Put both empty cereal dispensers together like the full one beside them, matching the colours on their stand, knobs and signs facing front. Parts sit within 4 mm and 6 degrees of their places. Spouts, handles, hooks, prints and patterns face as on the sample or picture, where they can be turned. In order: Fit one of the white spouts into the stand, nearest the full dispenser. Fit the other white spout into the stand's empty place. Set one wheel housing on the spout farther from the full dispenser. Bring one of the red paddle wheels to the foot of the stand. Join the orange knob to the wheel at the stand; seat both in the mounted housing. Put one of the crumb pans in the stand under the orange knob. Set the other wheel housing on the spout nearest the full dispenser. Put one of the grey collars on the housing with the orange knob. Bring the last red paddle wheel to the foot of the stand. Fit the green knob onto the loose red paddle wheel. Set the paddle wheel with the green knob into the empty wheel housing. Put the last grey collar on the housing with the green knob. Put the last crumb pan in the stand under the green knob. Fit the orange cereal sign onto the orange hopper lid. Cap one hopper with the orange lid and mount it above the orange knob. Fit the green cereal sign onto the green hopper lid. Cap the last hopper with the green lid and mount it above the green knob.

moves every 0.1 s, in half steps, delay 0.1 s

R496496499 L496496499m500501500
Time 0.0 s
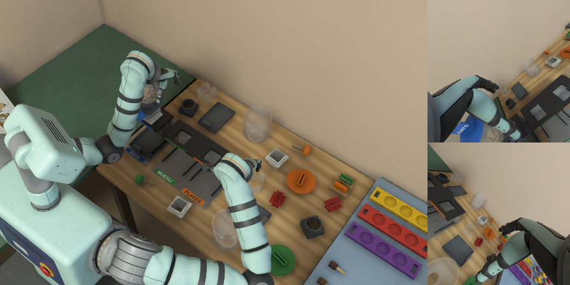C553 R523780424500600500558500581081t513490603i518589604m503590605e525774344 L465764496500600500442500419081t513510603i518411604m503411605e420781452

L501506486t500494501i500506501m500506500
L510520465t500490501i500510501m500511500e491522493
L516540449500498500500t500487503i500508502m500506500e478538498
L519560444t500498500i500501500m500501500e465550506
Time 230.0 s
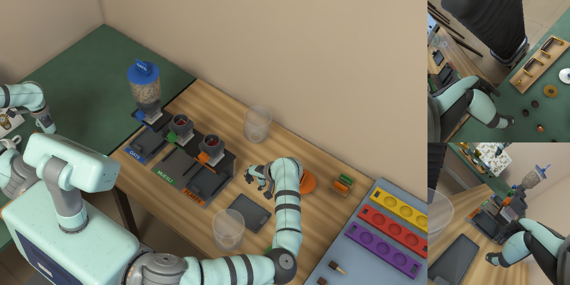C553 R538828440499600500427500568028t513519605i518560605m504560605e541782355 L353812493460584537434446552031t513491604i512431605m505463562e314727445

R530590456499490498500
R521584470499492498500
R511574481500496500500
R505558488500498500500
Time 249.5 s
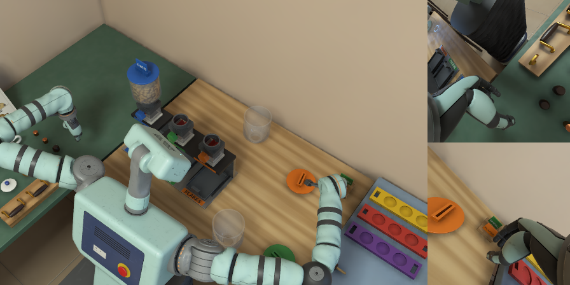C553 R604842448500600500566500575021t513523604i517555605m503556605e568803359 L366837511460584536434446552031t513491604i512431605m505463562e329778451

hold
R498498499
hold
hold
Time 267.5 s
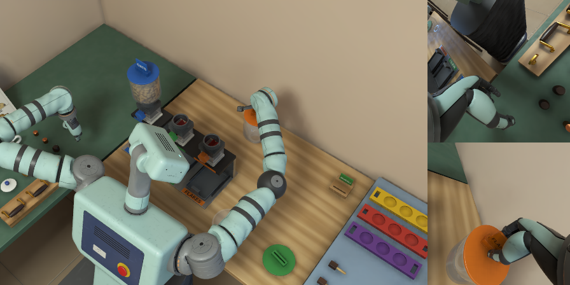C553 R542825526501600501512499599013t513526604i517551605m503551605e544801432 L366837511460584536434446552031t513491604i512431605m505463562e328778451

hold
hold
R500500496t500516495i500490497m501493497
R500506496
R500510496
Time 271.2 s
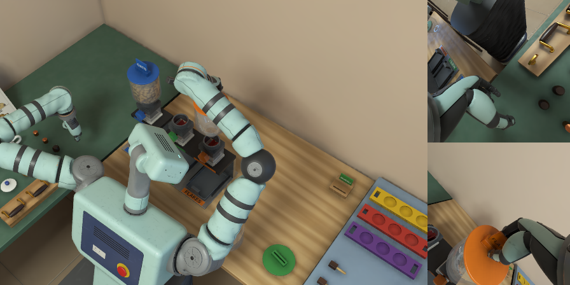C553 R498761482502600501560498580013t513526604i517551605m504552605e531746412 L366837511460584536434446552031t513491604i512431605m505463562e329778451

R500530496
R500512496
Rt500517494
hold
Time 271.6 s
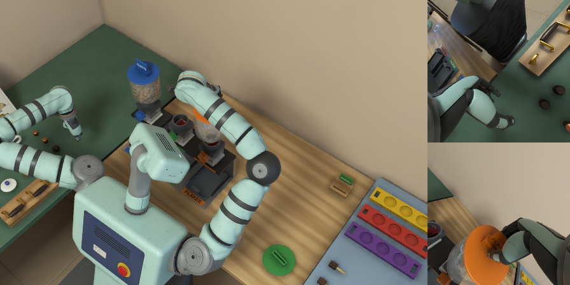C553 R498765482501600501560499580013t512526604i517551605m504552605e532747412 L366837511460584536434446552031t513491604i512431605m505463562e329778451

hold
hold
hold
R499500497500502500500
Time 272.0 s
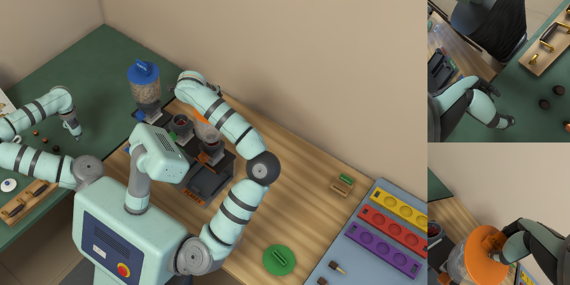C553 R498766482501600501560499580013t512526604i517551605m504552605e532747412 L366837511460584536434446552031t513491604i512431605m505463562e329778451

R499506497
R500506496
R502506496
R502504496
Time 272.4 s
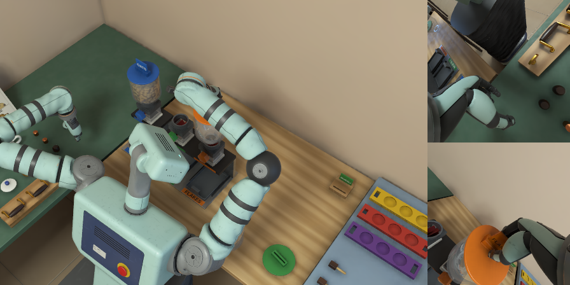C553 R498768482501600501561499579013t512526604i517551605m504552605e533748412 L366837511460584536434446552031t513491604i512431605m505463562e329778451

R500504496
hold
hold
hold
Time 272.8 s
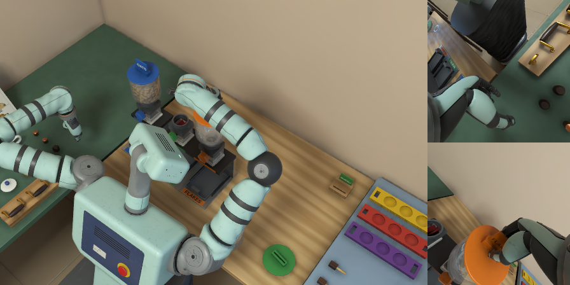C553 R498769482501600501561499579013t512526604i517551605m504552605e533748412 L366837511460584536434446552031t513491604i512431605m505463562e329778451

R499506497
R499518497t502513496i500492497m500495498
R502512496t501504499i500497499m500498499
Rt500499500i500501500m500501500
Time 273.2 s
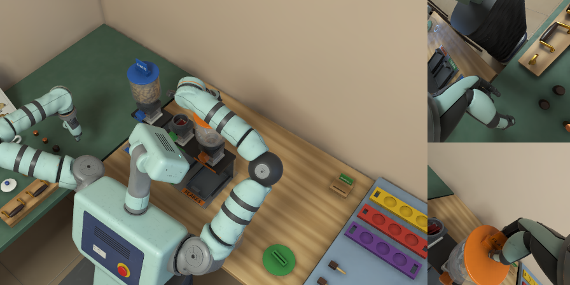C553 R498772482501600501561499579015t512525604i517552605m504552605e534749412 L366837511460584536434446552031t513491604i512431605m505463562e329778451

Rt500499500i500501500
R499498497t500499500i500502500m500502500
Rt500498500i500502500m500503500
Rt500495500i500505500m500505500
Rt500495500
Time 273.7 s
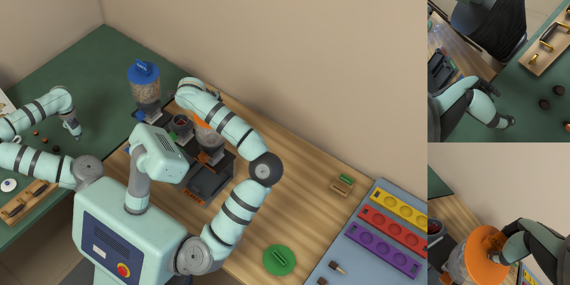C553 R498772482501600501561499579021t512523604i517555605m504556605e534749412 L366837511460584536434446552031t513491604i512431605m505463562e329778451

Rt501495500
hold
R500494496
R502484496t501499500
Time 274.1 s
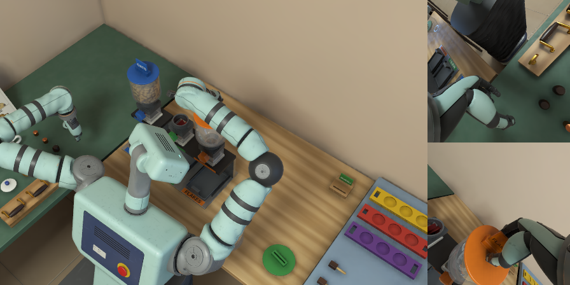C553 R498772482501600501561499579028t513518604i517558605m504559605e534749412 L366837511460584536434446552031t513491604i512431605m505463562e329778451

R502472496t500501500
R499462497t500502500
R499460497e485492506
R500476496e492498507
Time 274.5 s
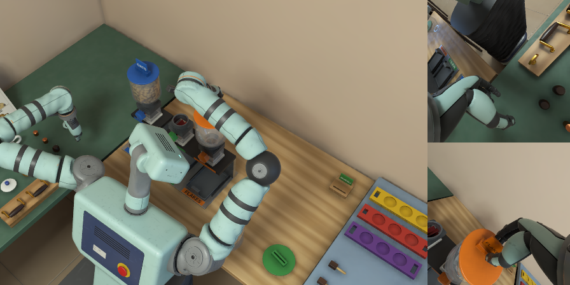C553 R498765482501600500561499579027t513519604i517558605m504559605e532747412 L366837511460584536434446552031t513491604i512431605m505463562e329778451

R500490496e499502506
R502496496
hold
hold
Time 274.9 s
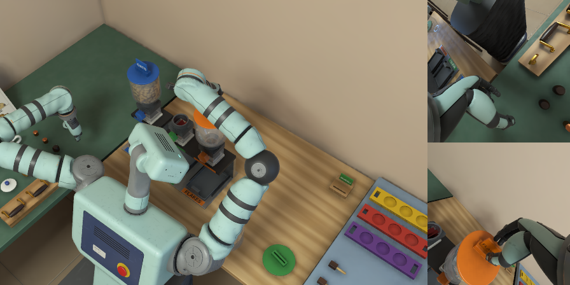C553 R498764482501600501561499579026t513520604i517558605m504559605e532747412 L366837511460584536434446552031t513491604i512431605m505463562e328778451

hold
R499482497
R504466493t500503500i500497500m500497500
R525464475m500499499
R550472454500502500500t500508498i500494499m500497499
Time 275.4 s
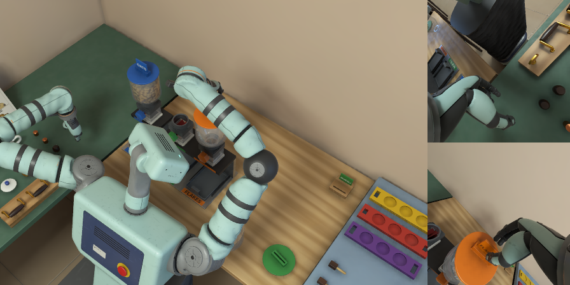C553 R499760481501600500561499579024t513521604i517557605m504557605e531745410 L366837511460584536434446552031t513491604i512431605m505463562e328778451

R579488447t500501500i500498500m500499500
R598506449t500506499i500496499m500497500
R607526463t500498501i500502501m500500501e570548459
R606542476500502500500i500502500e568560467
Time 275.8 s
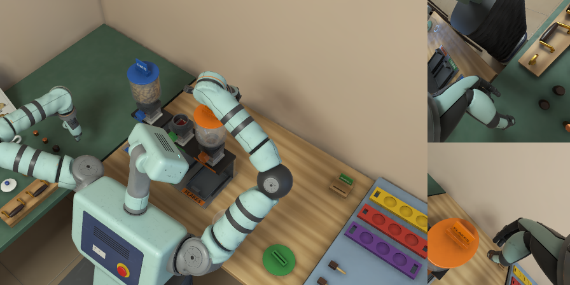C553 R520760470501600501562499579015t513526604i517553605m504555605e545751398 L366837511460584536434446552031t513491604i512431605m505463562e329778451

R603554486m500501500e562564470
R601562491498502499500e556566473
R598568496
R595570502500502500500
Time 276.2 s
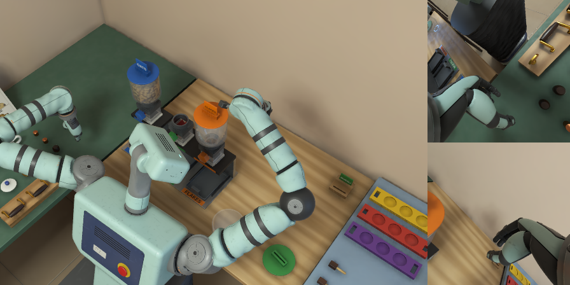C553 R543775469501600500563499578020t513524604i517555605m504556605e558765391 L366837511460584536434446552031t513491604i512431605m505463562e328778451

R593572505
R592574507
R591574509
R589576508500502500500
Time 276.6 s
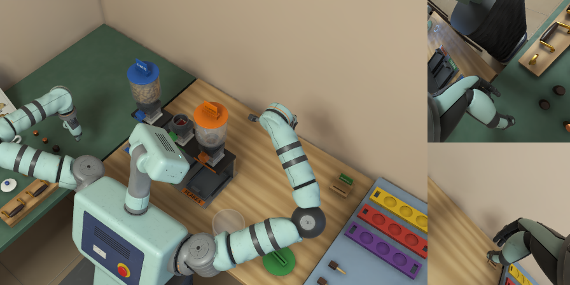C553 R562790470500600500563500578020t513524605i517555605m504556605e565779386 L366837511460584536434446552031t513491604i512431605m505463562e328778451

R589576508
R588576509
R586578510
R587580508
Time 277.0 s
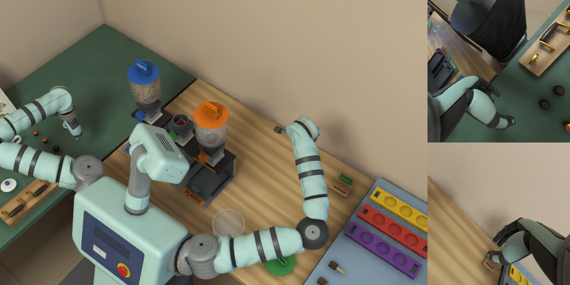C553 R582808473500600500564500577020t513524605i517555605m504556605e568789384 L366837511460584536434446552031t513491604i512431605m505463562e328778451

R587580507
R586578506
R584580505
R582578504
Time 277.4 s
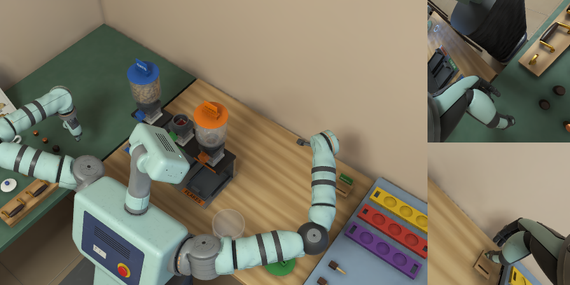C553 R602826474500600500564500577020t513524605i517555605m504556605e569799386 L366837511460584536434446552031t513491604i512431605m505463562e328778451

R577574501
R567568498
R555556496
R542542498
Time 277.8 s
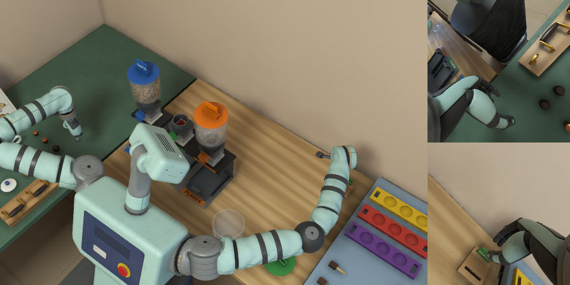C553 R620845474500600500564500577020t513524605i517555605m504556605e568807392 L366837511460584536434446552031t513491604i512431605m505463562e328778451

R522520501
hold
hold
R496496498500502500500
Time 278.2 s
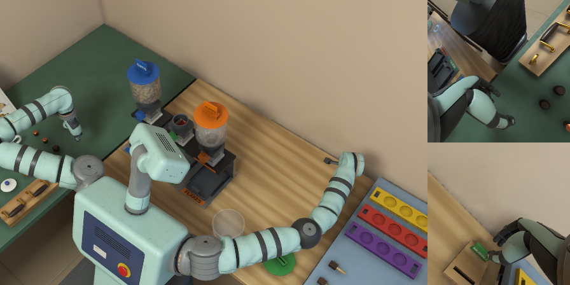C553 R623848474500600500564500577020t513524605i517555605m504556605e567809395 L366837511460584536434446552031t513491604i512431605m505463562e328778451

hold
hold
hold
hold
R496494498
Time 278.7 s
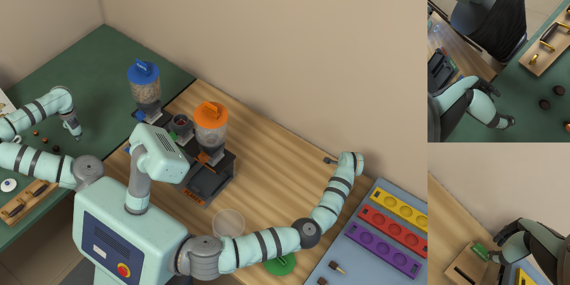C553 R623848474500600500564500577020t513524605i517555605m504556605e567809395 L366837511460584536434446552031t513491604i512431605m505463562e328778451

hold
R498494499
hold
hold
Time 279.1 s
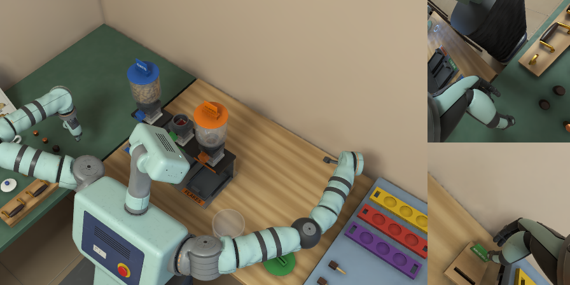C553 R623847474500600500564500577020t513524605i517555605m504556605e567808395 L366837511460584536434446552031t513491604i512431605m505463562e328778451

hold
R496518495500498500500
R494536494500496500500
R496538495
R496530498500498500500
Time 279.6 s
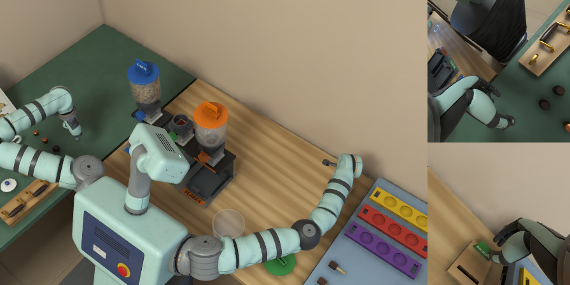C553 R622853474500600500563500578020t513524605i517555605m504556605e567811394 L366837511460584536434446552031t513491604i512431605m505463562e328778451

R498516499
hold
hold
Rt500503500i500498500m500498500
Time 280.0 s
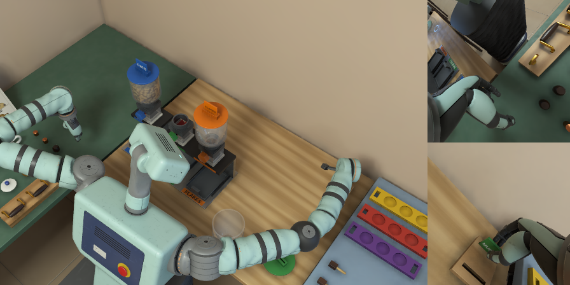C553 R622856474500600500562500578020t513524605i517555605m504556605e567813395 L366837511460584536434446552031t513491604i512431605m505463562e328778451

Rt500505500i500496500m500495500
Rt500505500i500496500
Rt500505500i500496500m500495500
Rt500505500i500496500m500495500
Rt500504500i500496500m500495500
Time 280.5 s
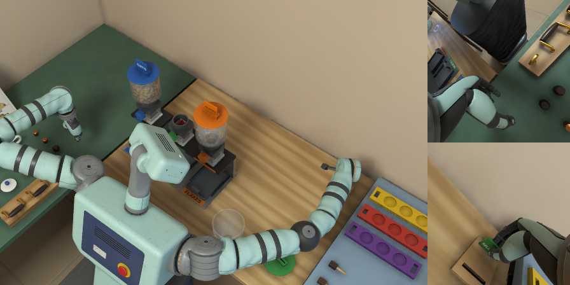C553 R622856474500600500563500578009t513529605i517551605m504550605e567813395 L366837511460584536434446552031t513491604i512431605m505463562e328778451

Rt500505500i500495500m500495500
Rt500505500i500495500m500495500
Rt499500500i500495500m500499500
Rt500503499i500499499m500499499
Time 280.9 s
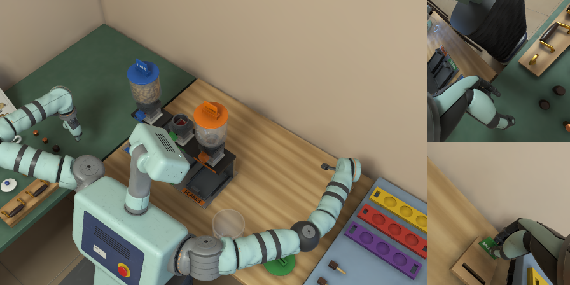C553 R622856474500600500562500578002t513532605i517546606m503546606e567813395 L366837511460584536434446552031t513491604i512431605m505463562e328778451

Rt500508497i500497498m500498498
Rt501510497
Ri500496499
Rm500497499
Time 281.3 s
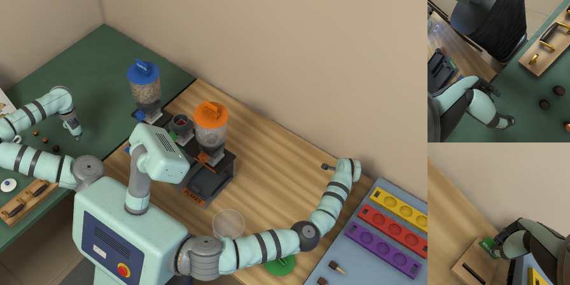C553 R622856474500600500562500578000t513533605i518546605m503546605e567813395 L366837511460584536434446552031t513491604i512431605m505463562e328778451

Rt500507498
hold
hold
R497474494
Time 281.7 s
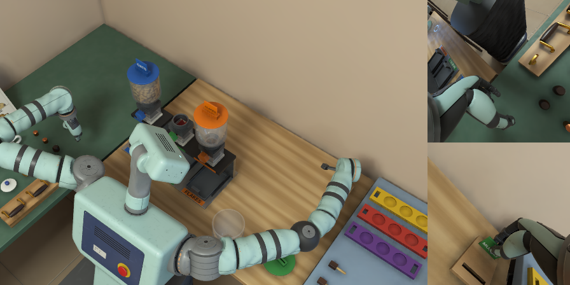C553 R622856474500600500563500578000t513533605i518546606m503546605e567813395 L366837511460584536434446552031t513491604i512431605m505463562e328778451

R491450488
R477440471
R466440454e513466434
R461446442
